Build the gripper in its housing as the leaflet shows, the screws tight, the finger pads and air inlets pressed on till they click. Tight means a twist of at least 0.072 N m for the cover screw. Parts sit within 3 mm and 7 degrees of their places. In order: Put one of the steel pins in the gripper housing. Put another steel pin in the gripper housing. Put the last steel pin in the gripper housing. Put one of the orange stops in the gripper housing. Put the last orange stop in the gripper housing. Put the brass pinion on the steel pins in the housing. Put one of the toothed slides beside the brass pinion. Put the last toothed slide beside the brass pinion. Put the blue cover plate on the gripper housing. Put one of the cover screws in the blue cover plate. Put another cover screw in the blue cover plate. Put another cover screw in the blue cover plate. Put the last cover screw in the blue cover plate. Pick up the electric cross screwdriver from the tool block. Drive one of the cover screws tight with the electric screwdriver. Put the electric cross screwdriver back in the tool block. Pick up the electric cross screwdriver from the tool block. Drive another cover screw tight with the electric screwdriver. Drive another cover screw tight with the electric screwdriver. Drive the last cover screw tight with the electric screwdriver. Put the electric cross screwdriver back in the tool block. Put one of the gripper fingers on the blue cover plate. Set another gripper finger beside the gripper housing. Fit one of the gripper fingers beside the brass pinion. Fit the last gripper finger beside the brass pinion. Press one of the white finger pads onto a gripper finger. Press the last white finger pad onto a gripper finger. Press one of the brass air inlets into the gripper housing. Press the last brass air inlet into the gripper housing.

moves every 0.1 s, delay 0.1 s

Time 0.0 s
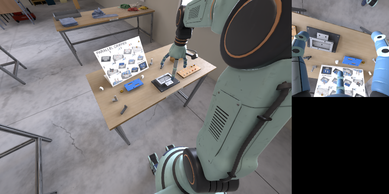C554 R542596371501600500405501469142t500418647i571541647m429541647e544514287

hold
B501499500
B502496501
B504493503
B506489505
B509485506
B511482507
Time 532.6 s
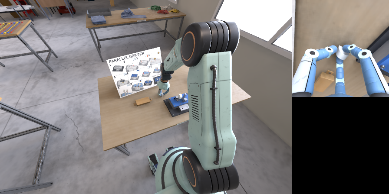C554 R533660373500600499533499406016t500483646i514506648m486506648e538533315

hold
Ri486498495m515497494
Rm514497495
Rt500501500
hold
R500500500
R500495500
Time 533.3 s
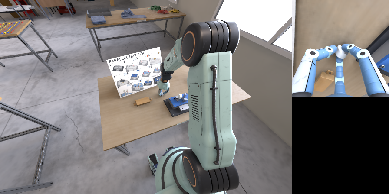C554 R533660373500600499533499406014t500482647i514504649m487504649e538533315

R501489500500498500500
R504480499501491500500
R508472497502483500500
R513471495503473499500
R517475494504466499500
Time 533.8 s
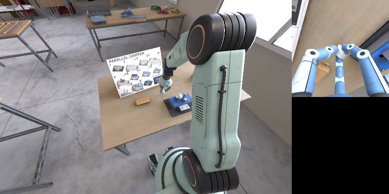C554 R536650372500600502551502414014t500483647i514504649m487504650e539528310

R518479494504463499500
R519481494504461499500
R519484494504461500500
R520486493504461501500
R520487494503460502500
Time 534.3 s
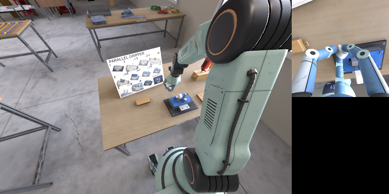C554 R547638368496599510597507477014t500483647i514504649m487504650e545519297

R520487495503460502500
R520489495503460503500
R519490494503461503500
R519491495502461503500
R520491495501460504500
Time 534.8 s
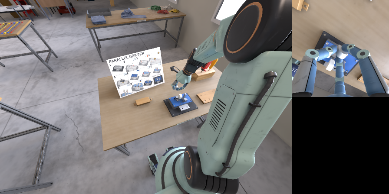C554 R557632365483598507586511550014t500483647i514504649m487504650e551517294

R520492495501460504500
R519493495500460504500
R518494495499461504500
R519494495499461504500
R518495495498461504500
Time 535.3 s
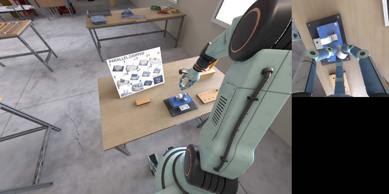C554 R568628361475596490527516595014t500483647i514504649m487504650e557520299

R517496496498462503500
R515499497498468502500
R512501497498475502500
R507504498498484501500
R503506498499493500500
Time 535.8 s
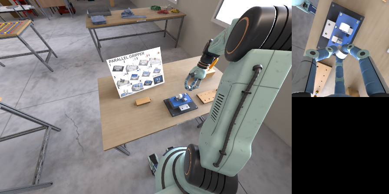C554 R575627359480595475475519595014t500483647i514504649m487504650e560524304

R501504499500497500500
R500501500500499500500
hold
hold
R496502496501499499500
R493505492502498499500
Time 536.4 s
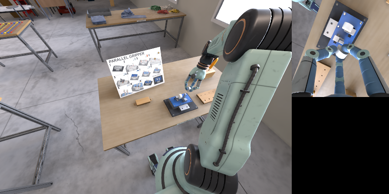C554 R575628359481595474471520594014t500483647i514504649m487504650e560525305

R494508493502498500500
R497509496501499500500
R500507499
R500506500
R500504500
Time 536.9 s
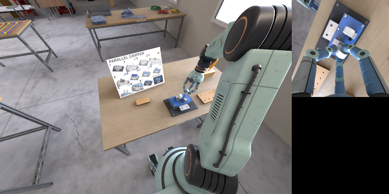C554 R573632356482595475469518593014t500483647i514504649m487504650e559524304

R500502499
R499501498
R499500497
R499500497502499498500
R499500497505499496500
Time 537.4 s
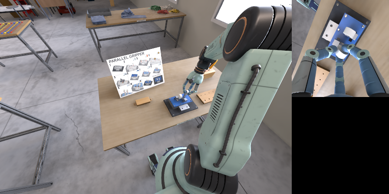C554 R573633355483595476469518593014t500483647i514504649m487504650e558524303

R498500497508499494500
R497500496510498492500
R497501496511498491500
R497501497512499491500
R498501497510500492500
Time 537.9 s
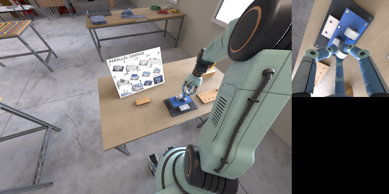C554 R572634354495599490467508594014t500483647i514504649m487504650e554518296

R498502497508500494500
R499502500505500497500
R501502502
R501501503
hold
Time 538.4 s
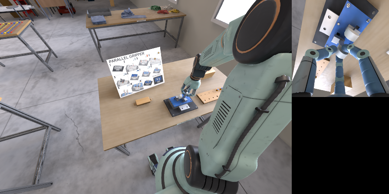C554 R572635354504600503468499595014t500483647i514504649m487504650e551515290

hold
hold
R501503499t500515493i474490485m526488484
R502505499t500529482i459481465m541480463
R502506500t500537471i451476444m549475442
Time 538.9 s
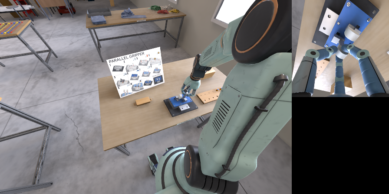C554 R572636354504600503468499595011t500486646i514503649m488503649e551515291

R501506500t500535473
R500506500t500533475i451477444
R500506501500500499500t500524482i450484447m549484446
R499507503t500524480i458489457m544488453
R499507503t500488506i496511504m505510503
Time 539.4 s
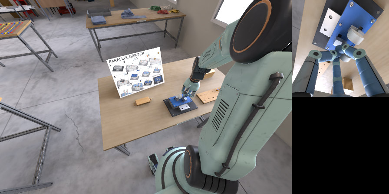C554 R572639354504600502468499595003t500495640i508491642m492492644e552516293

Rt500501500i482503493m520502491
Rt500515490i466495474m536493471
Rt500497502i486506496m516504494
Rt500511494i470496480m532495478
Rt500522483i458490459m544488456
R499504503t500490505i494511502m506510501
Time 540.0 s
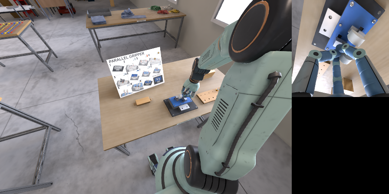C554 R573640354504600502468499595004t500495641i509491644m491492645e552517293

R499505504t500504498i478501489m524500487
Rt500516489i463493470m539491467
Rt500526479i455488451m547486448
Ri455488452m546487449
Rm546487450
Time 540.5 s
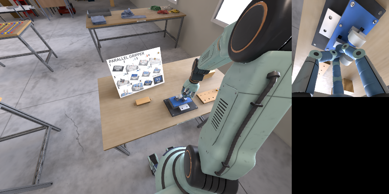C554 R573641354504600502468500595003t500496640i509491644m491491645e552517294

Ri456489453
R498498505t500524481i456489454
R498494505
R498491505
R499490505
R499493505
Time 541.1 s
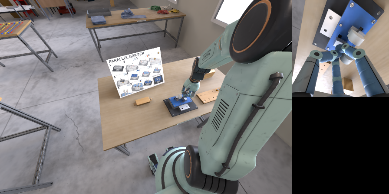C554 R572638353504600502468500595003t500497640i509491644m491490644e551516292

Rt500520485i459491462m542490459
Rt500488506i495511503m505512502
Rt500491505i494510501m508510500
hold
R499497503t500499500i485505494m518504493
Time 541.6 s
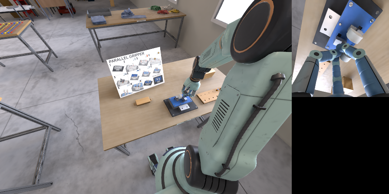C554 R572638354504600502468500595005t500495642i511492645m489492646e551516292

R499496503t500513491i467495476m535494474
R500496503t500525480i458487456m546487452
Rt500527477i457486452m545486449
Rt500526478i457487453m545486450
Ri457487454m545486451
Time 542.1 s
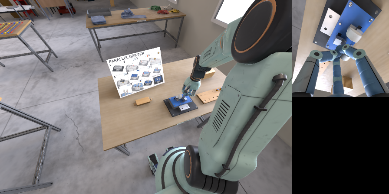C554 R572636354504600502468500595002t500496641i508493644m492492645e551515291

R499500502
R499502502t500525479
R499504502
R500506502
R500508503
R499508503
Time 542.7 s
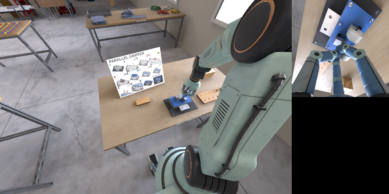C554 R572638354504600502468500595002t500496641i508492644m491492645e552516292

R499508503
R499507504
R499506504
R499506504
hold
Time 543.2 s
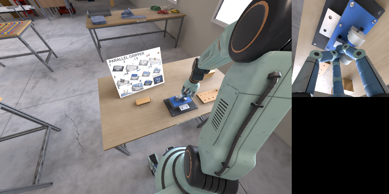C554 R572640354504600502468499595002t500496641i508492644m491492645e552517294

hold
hold
R499504504
R499506504
hold
hold
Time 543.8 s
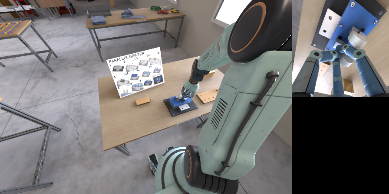C554 R573642354504600502468500595002t500496641i508492644m491492645e552517294

hold
R499500505
R499496505
R499494505
R499492504
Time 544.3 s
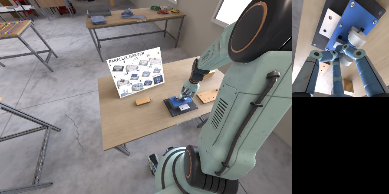C554 R572641354504600502468500595002t500496641i508492644m491492645e552517294

R499490504
R499491504
hold
R499498503
hold
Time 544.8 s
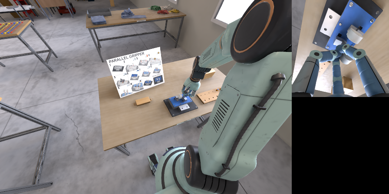C554 R572637354504600502468500595002t500496641i508492644m491492645e551516292

hold
R499499503
Rt500521483i460486459m542486456
Rt500505495i478495482m524495480
Rt500484504i505510499m496510498
Rt500476506i518518503m482518502
Ri518518504m482518503
Rt500485504i515515504m483516504
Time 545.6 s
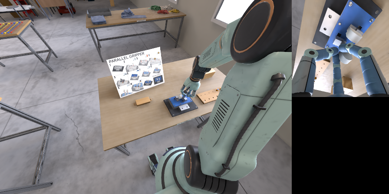C554 R572637354505600502468499595028t500476646i521505645m479504645e551516292

Ri505510501m495511501
Ri500506500
Rm502504500
Ri499501500
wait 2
R500496500
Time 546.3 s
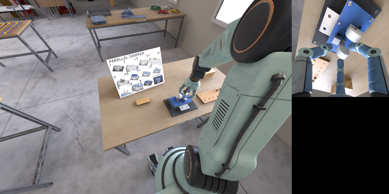C554 R572637354505600502468499595042t500471647i525514647m474515646e551516291

R500491500
R500487501
R499485502
R498489503
R497494505
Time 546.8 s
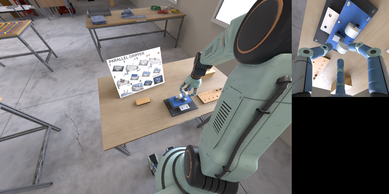C554 R572631355505600502468499595042t500471647i525514647m475515646e551514288

R498498504
hold
R500500500
hold
Rt500506500i496498500m504498500
hold
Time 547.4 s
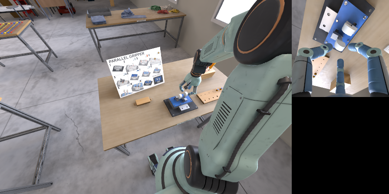C554 R571630356505600502468499595042t500472647i525514647m475515646e550514289

Ri496498500m504498500
Rt500506500i496498500m504498500
Rt500505500i496498500m504498500
Rt500505500i496498500m504498500
Rt500506500i496497500m504497500
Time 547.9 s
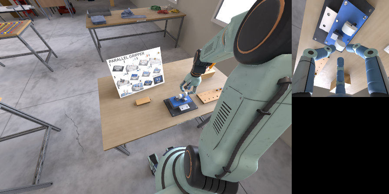C554 R571630356505600502468499595027t500481647i519511647m481512646e550514289

Rt500505500i496497500m504497500
Rt500505500i496497500m504497500
Rt500506500i495498500m504498500
Rt500505500i495498500m504498500
Rt500506500i495498500m504498500
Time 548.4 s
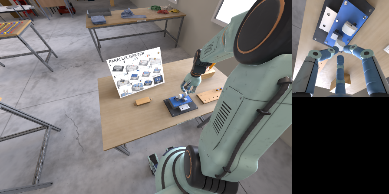C554 R571630356505600502468499595012t500489647i514508647m486508647e550514289

Rt500506500i495497500m504498500
Ri495497500m504497500
Ri495497500m504497500
Ri495497499m504497500
Ri495497499m505497500
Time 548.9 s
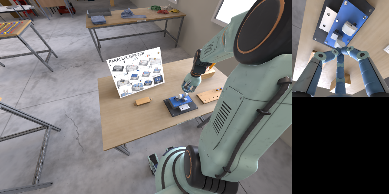C554 R571630356505600502468499595002t500495648i508505648m490505647e550514289

Ri497498498m504498499
Rt500506497i493496496m506497497
Rt500505497i494496496m505498496
Rt500505497i493496497m505497497
R500503500m505497497
R500507500
R500508500i494496496
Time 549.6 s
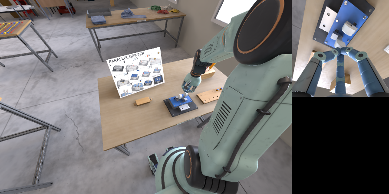C554 R571631356505600502468499595000t500494647i507505648m492505647e551514289

R500507500
R501510500
R501511500t500519488i478487483m522487483
Rt500531476i464478464m536479464
Rt500535473i461476459m538478459
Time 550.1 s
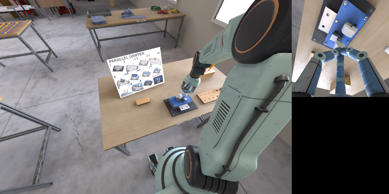C554 R571632357504600503467499595000t500495646i505505646m493504646e551515291

Rt500531478i466478466m534480466
R500510500t500527482i470480472m531482472
Rt500524484i473481476m528483476
Rt500513491i482486485m519488485
R500509501t500493498i502498497m499499496
Rt500478501i518507501m485508500
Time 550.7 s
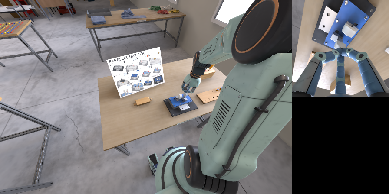C554 R571633356505600503467499595000t500497645i504506645m493505646e551515291

Rt500476502i519508502m484509501
Rt500475504i519509504
R500505499t500487502i518508505
Rt500498500i519509506
Rt500503500i520509506
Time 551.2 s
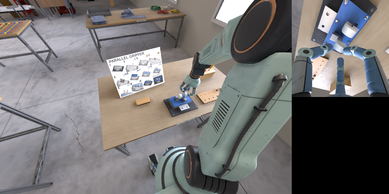C554 R571634356504600503467499595031t500470647i513509642m478513646e551515291

R499503500i521509507
R500499500i503502501
R500497500i494498499
R500497500i491496498
R500496500i494497499
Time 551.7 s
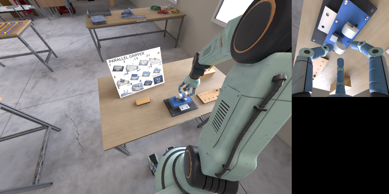C554 R571634356504600502468499595041t500473647i528516647m477513647e551515291

R500496500
R500496500
R500497500
R500497500
hold
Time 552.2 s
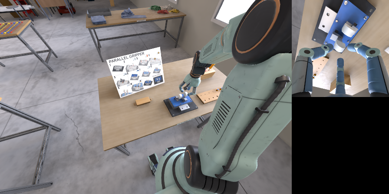C554 R571632356505600502468499595038t500473647i524514647m477513647e551515290

R500499500
R500499500
hold
hold
hold
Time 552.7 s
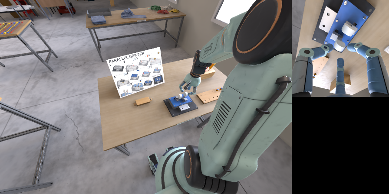C554 R571631356505600502468499595038t500473647i524514647m477513647e551515289

R501502496
R502504493
R502509494
R501513497
R500513499
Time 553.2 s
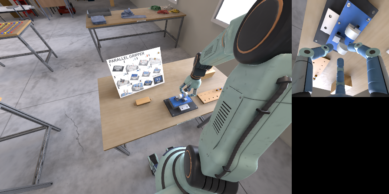C554 R572635354504600502468499595038t500473647i524514647m477513647e551515290

R500510500
R500506499
hold
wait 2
Ri488493501m511493500
Ri489493502
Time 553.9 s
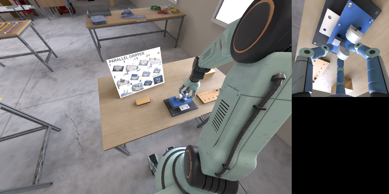C554 R572638354504600502468499595037t500473647i523514647m477513647e551516291

Ri488493500m510494500
hold
Ri494497497m505498499
Ri492497495m508498498
Ri491496493m511498497
